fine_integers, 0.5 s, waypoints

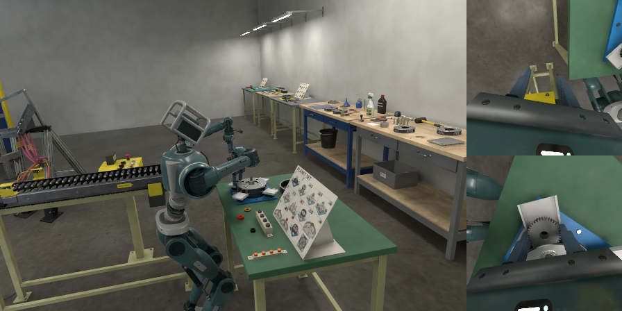R 367 149 68, -8 11 -99, 80 60 0, 56. L 424 425 201, 0 0 -100, -49 -87 0, 50. Base. Camera -204 -1638 819, 28 91 -29, 94 -32 -8
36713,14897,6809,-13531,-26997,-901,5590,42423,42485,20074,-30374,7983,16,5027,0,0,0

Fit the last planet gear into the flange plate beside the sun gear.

37021,14456,6309,-13531,-26997,-901,6690,42470,42456,20058,-30374,7984,27,5027,29,19,4
